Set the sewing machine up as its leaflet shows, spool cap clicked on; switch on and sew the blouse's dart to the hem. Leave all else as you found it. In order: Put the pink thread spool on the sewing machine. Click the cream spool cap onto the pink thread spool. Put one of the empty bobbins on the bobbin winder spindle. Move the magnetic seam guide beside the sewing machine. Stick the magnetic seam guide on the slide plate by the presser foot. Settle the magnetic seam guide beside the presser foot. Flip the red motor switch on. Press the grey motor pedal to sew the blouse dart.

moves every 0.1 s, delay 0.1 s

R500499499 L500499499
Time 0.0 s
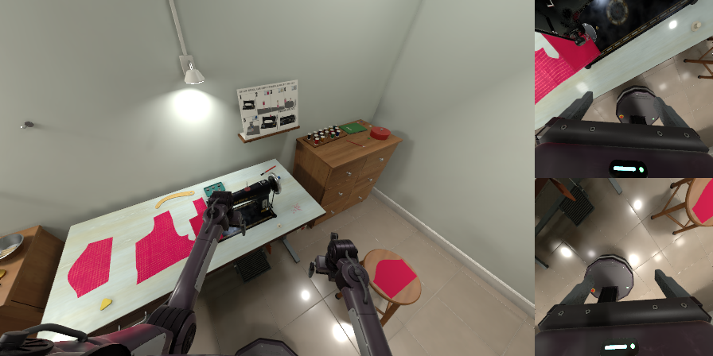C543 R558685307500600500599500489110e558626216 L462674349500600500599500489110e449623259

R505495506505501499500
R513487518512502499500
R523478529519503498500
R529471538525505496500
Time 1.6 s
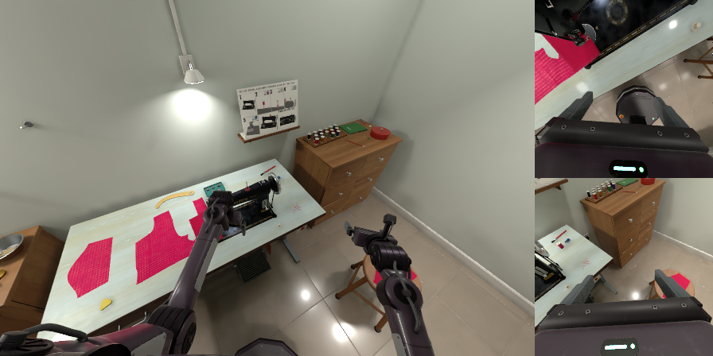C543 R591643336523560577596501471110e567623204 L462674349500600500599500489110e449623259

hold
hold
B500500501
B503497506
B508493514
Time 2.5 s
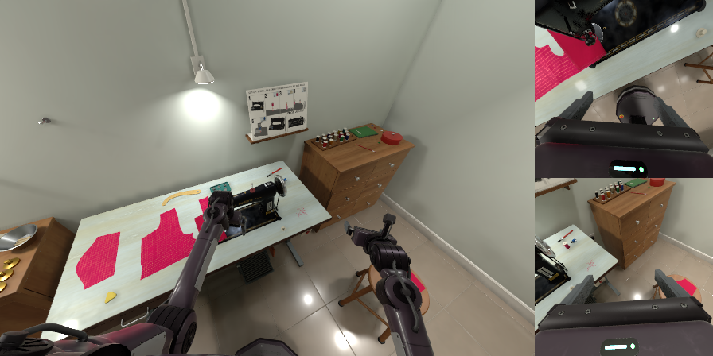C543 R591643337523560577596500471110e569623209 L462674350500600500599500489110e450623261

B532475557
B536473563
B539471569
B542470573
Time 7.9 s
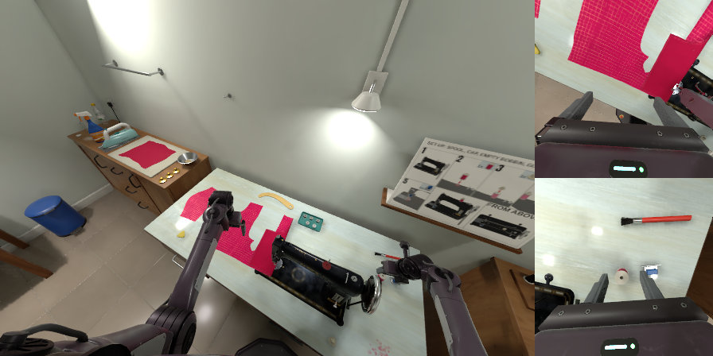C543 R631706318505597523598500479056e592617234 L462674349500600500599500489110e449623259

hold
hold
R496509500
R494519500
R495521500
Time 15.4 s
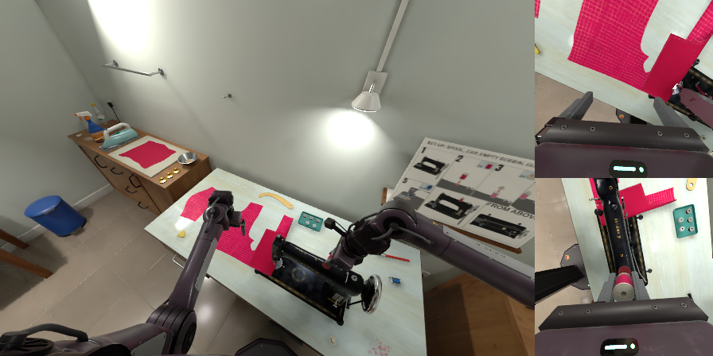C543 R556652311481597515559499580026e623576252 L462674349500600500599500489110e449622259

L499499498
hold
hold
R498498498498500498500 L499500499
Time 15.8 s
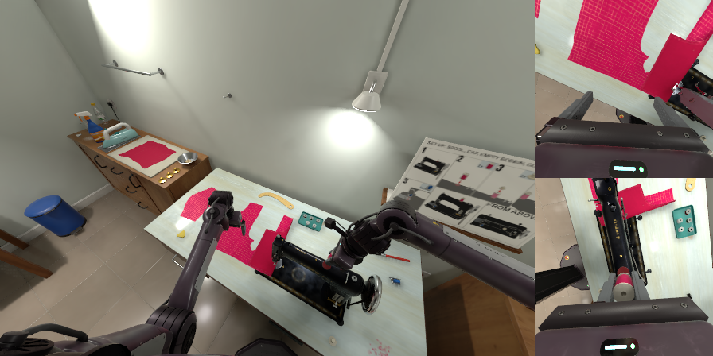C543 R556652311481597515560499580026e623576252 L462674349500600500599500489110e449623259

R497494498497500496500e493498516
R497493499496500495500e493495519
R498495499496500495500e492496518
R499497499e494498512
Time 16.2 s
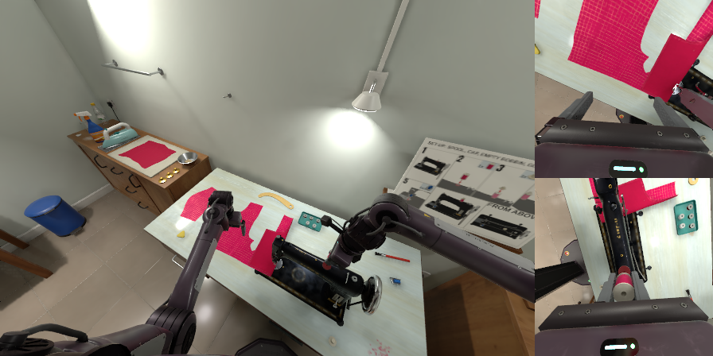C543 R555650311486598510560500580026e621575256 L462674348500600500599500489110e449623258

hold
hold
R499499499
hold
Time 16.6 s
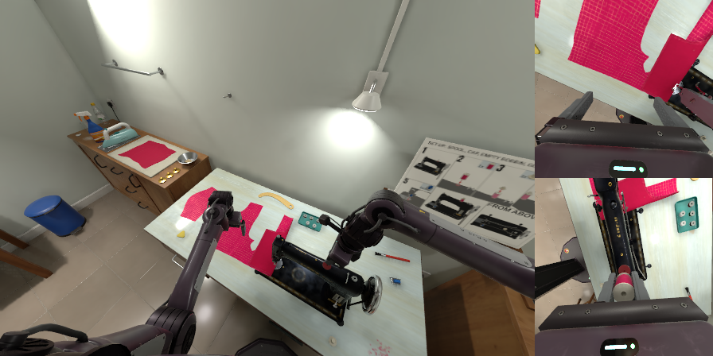C543 R555650311488599509560500580026e620574259 L462674348500600500599500489110e449623258

hold
R499502499
R499505499e498497504
R499506499e498496505
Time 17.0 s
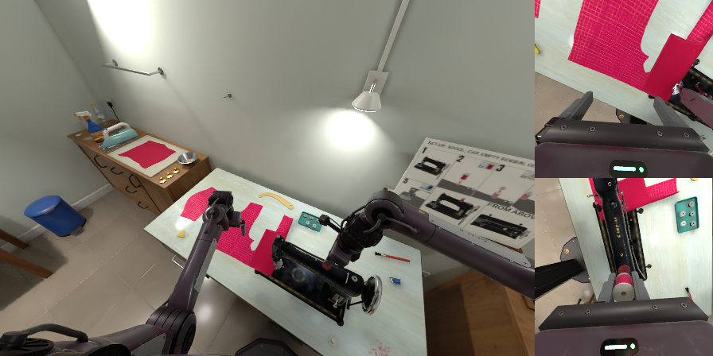C543 R555651311488599509560500580026e620574259 L462674348500600500599500489110e449623258

R499504500e498497504
R499503499e499497503
R499503499e499497503
R499502499
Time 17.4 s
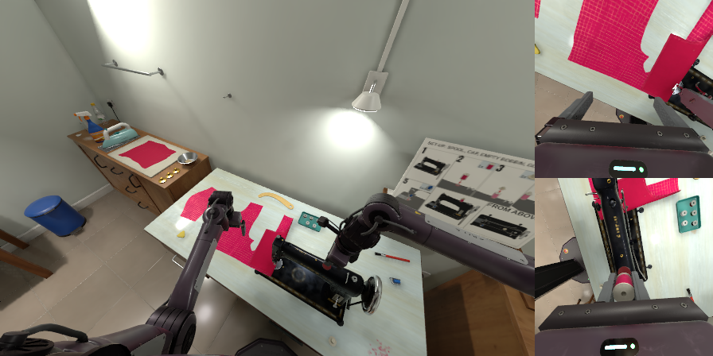C543 R555653311488599509560500580026e620573260 L462674348500600500599500489110e449623258

hold
hold
hold
R500507499
R500515499
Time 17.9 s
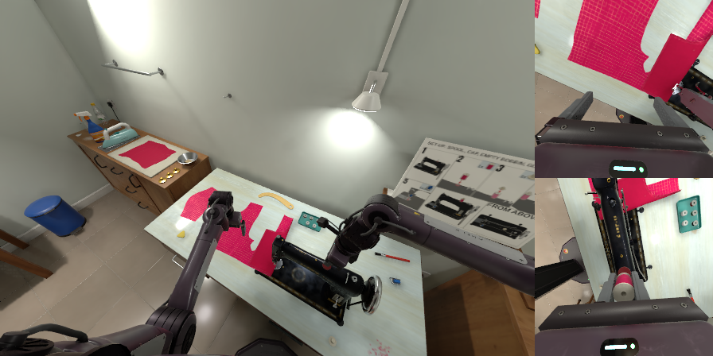C543 R555654311488599509560500580026e620573260 L462674348500600500599500489110e449623258

R499518498
R499518498
R500514499
R500509499
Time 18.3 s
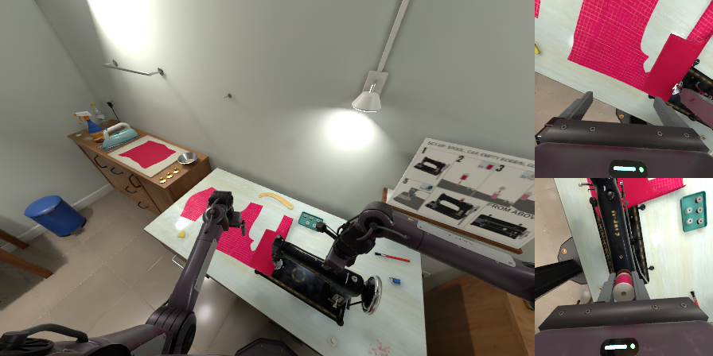C543 R555662311488599509560500580027e619576260 L462674348500600500599500489110e449623258

R499504499
hold
hold
R499501499500500500519
hold
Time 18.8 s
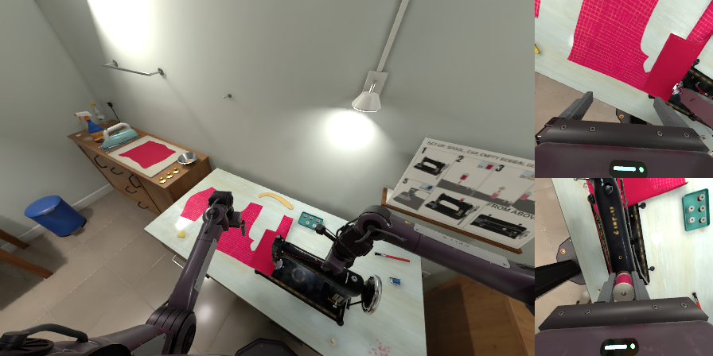C543 R555664311488599509560500580026e619576260 L462674348500600500599500489110e449623258

hold
hold
hold
hold
R499498498
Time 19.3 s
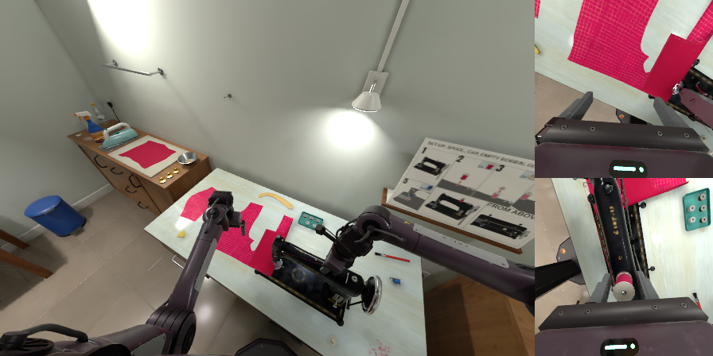C543 R555664311488599509560500580045e619577260 L462674348500600500599500489110e449623258

hold
hold
hold
R499484499
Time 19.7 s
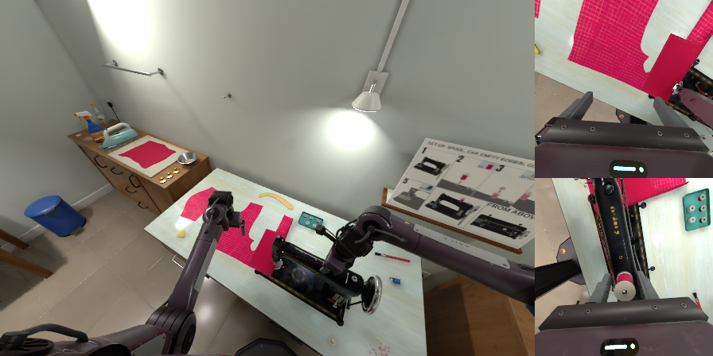C543 R555664311488599509560500580045e619576260 L462674348500600500599500489110e449623258

R499468499500500500490
R499459499e503481506
R499458497e503480506
R500466489501501501500e508486494
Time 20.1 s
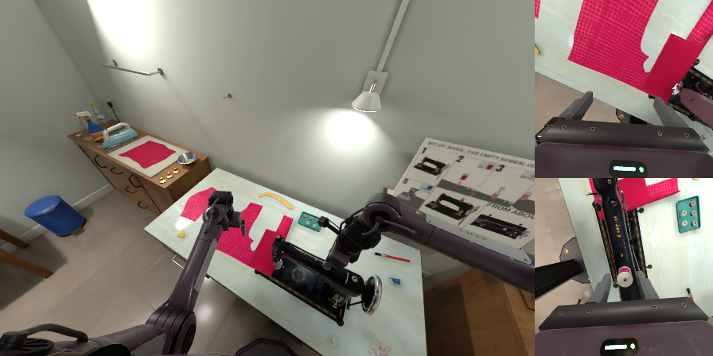C543 R555648311488599510560500580045e621569260 L462674348500600500599500489110e449623258

R500479477503502503500e513490480
R500495461505503506500
R500509449506504508500
R500523446505505507500
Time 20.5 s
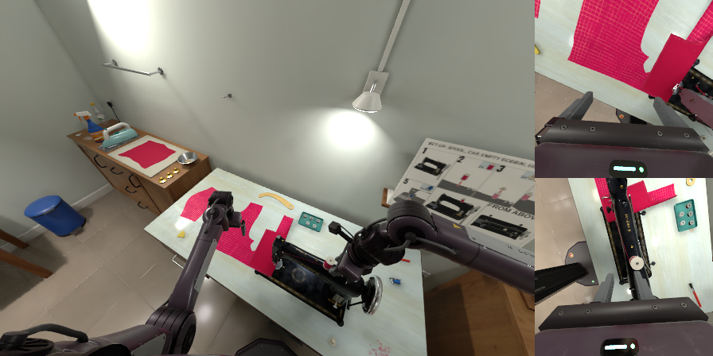C543 R555645295481597517563499577035e629565243 L462674348500600500599500489110e449623258

R499533449504505505500
R497540456503504504500
R496545460502504503500
R497549463501505501500
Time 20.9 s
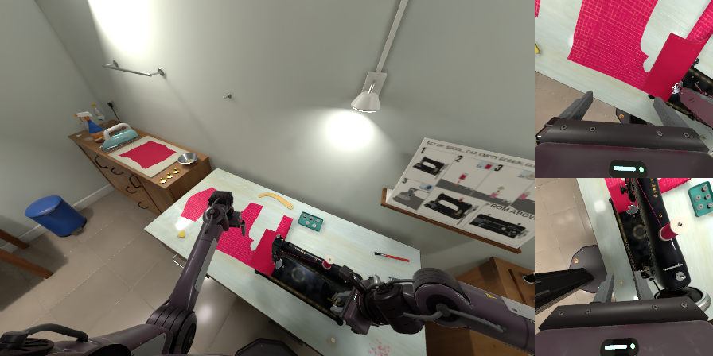C543 R554659278476595522568500573035e632563230 L462674349500600500599500489110e449623259

R499551465501505500500
R502553469501506501500
R506556475502508502500e493526506
R511556488504511503500e491529509
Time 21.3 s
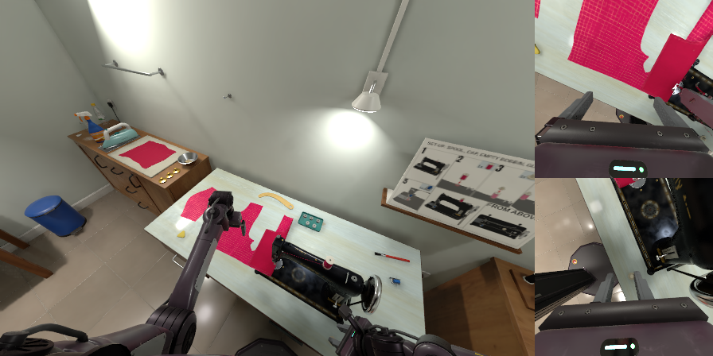C543 R555682263477594525575500566035e631569226 L462674349500600500599500489110e449623259

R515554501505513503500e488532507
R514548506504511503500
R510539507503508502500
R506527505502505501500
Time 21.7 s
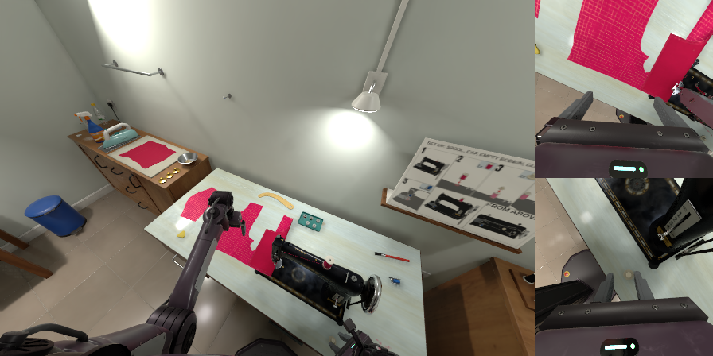C543 R561705264478591535585500553035e626582229 L462674349500600500599500489110e449623259

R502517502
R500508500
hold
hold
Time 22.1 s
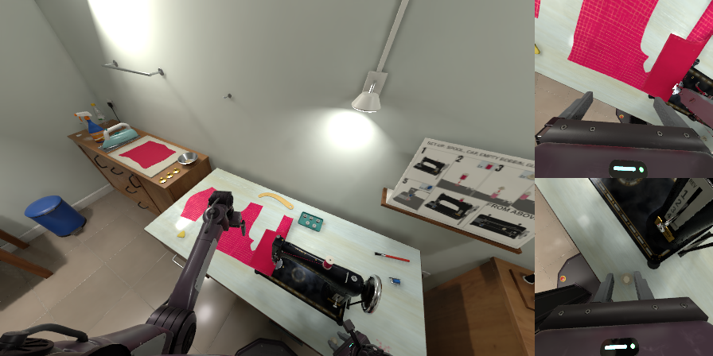C543 R562712265479591536586500551035e623588230 L462674349500600500599500489110e449623259

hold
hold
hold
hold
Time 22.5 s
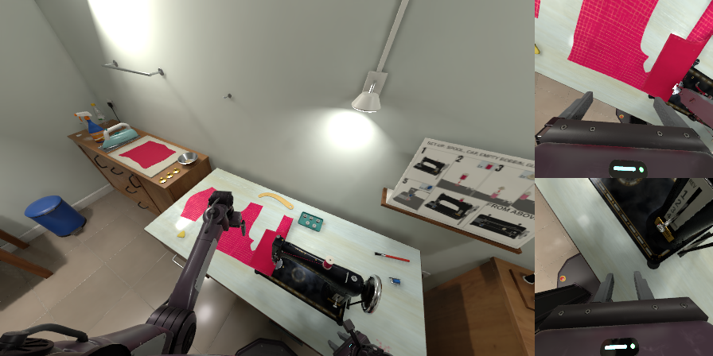C543 R562712265479591536586500551035e623588230 L462674349500600500599500489110e449623259

hold
hold
R509500492502503500500
R518499486503506501500
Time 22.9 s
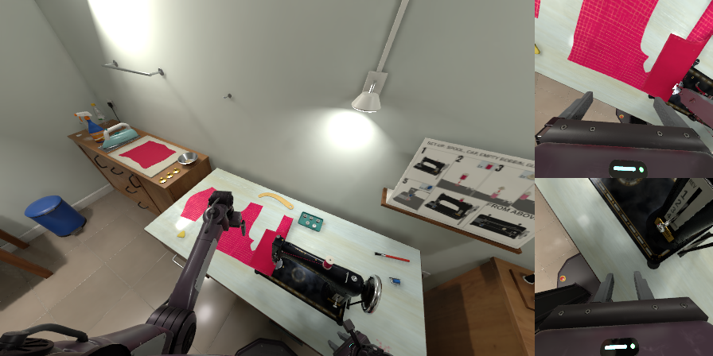C543 R563712265479591537587500550035e623588230 L462674349500600500599500489110e449623259

R522495486504507502500
R523492491504507502500
R524491494502505501500
R523493496500503500500
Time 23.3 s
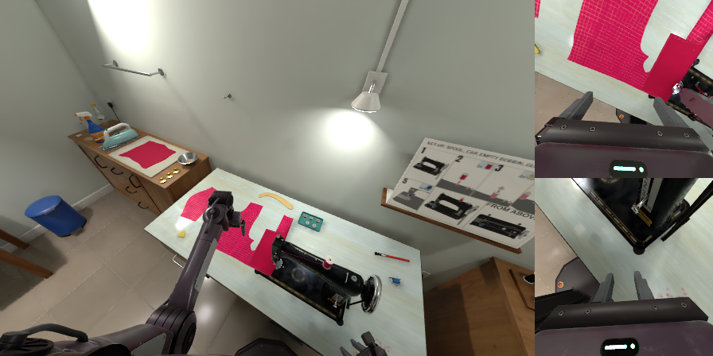C543 R573710260481588543591500541035e625585226 L462674349500600500599500489110e449623259

R516505498499502499500
R508517498
R502522499
R500521499500501500500e492516507
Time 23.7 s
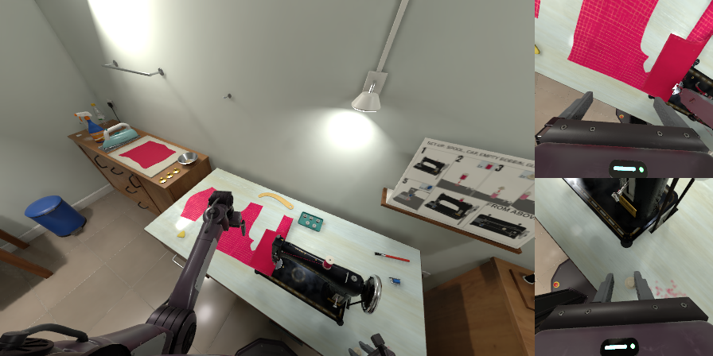C543 R579715259482589543592500539035e625585225 L462674349500600500599500489110e449623259

R499515498
R499509499
R499505499
hold
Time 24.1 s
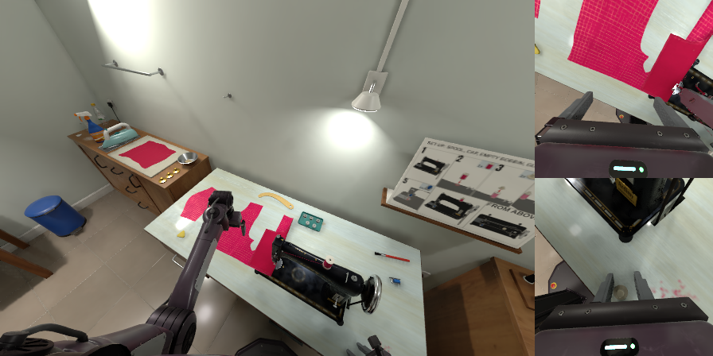C543 R579720259482589543592500538035e623589226 L462674349500600500599500489110e449623259

hold
hold
R500487499
R500476499
R499474499
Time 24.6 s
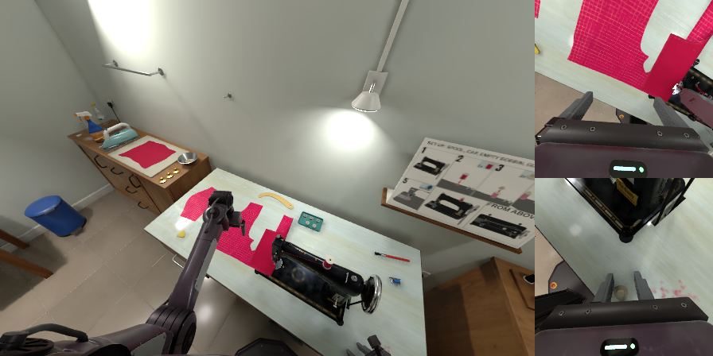C543 R580716259483589543592500538035e625585225 L462674349500600500599500489110e449623259

R498478498
R498488494
R498497490
R499497487
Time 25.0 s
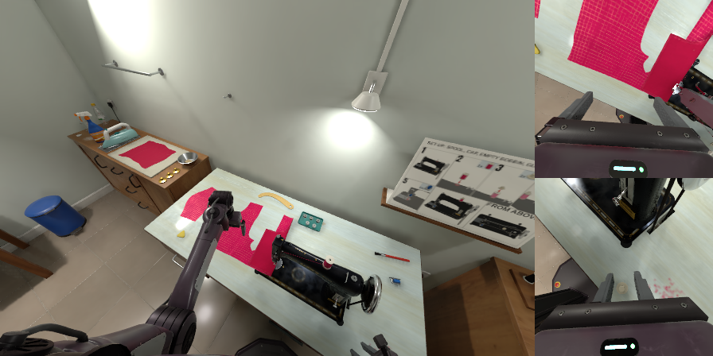C543 R579709258483589543592500538035e627581224 L462674349500600500599500489110e449623259

R501494487
R501504490
R500517493
R499522497
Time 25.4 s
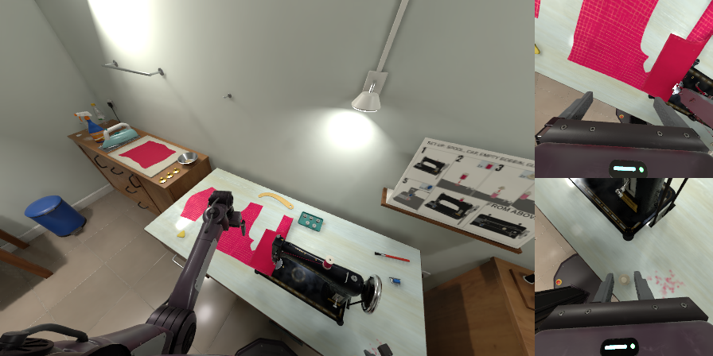C543 R580709253483589543592500538035e627581223 L462674349500600500599500489110e449623259

R499521499
R499517499
R499511499
hold
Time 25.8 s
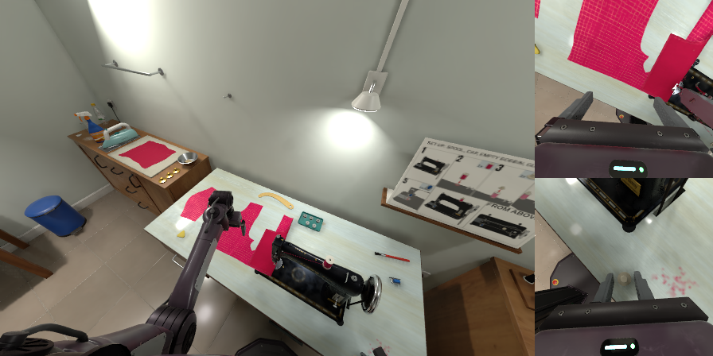C543 R580718252482589543592500538035e623588224 L462674349500600500599500489110e449623259

R499501500
hold
hold
R499499499500500500464
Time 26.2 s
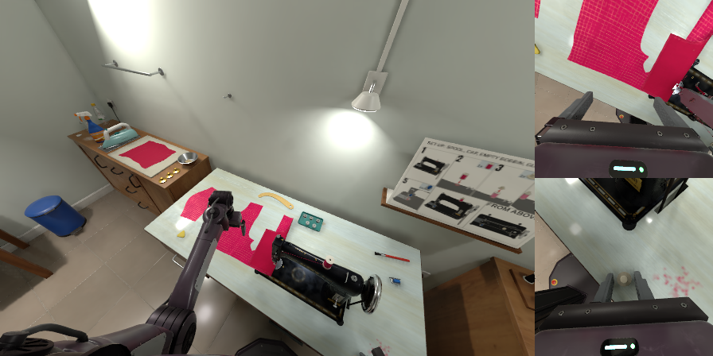C543 R580720252483589543592500538035e623589224 L462674349500600500599500489110e449623259

hold
hold
hold
hold
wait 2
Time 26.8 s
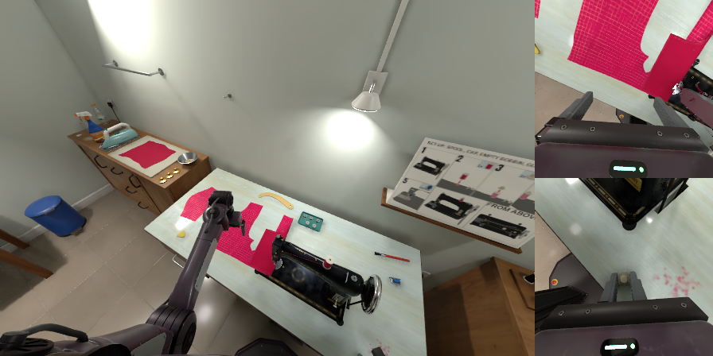C543 R580720252482589543592500538013e623589224 L462674349500600500599500489110e449623259

hold
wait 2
R498485500500499500500e506489503
R493470501500498500500
R479462506500494499500
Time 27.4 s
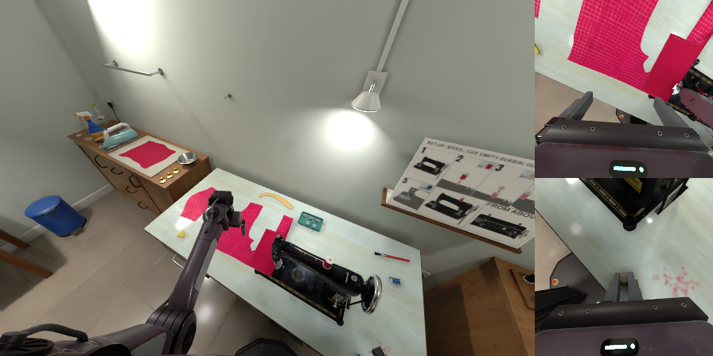C543 R579717252482589543592500539012e624587224 L462674349500600500599500489110e449623259

R464459511500490500500
R456459515500488500500
R455459519500487500500
R460457524500488500500
